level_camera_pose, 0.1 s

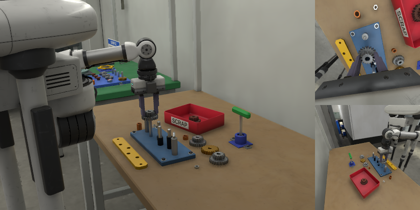R -49 407 1235, 0 100 0, 94 0 34, 38. Base. Camera 1340, -2 30 95, 100 5 0
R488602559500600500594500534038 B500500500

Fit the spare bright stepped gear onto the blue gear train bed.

R488605559500600501594500534027
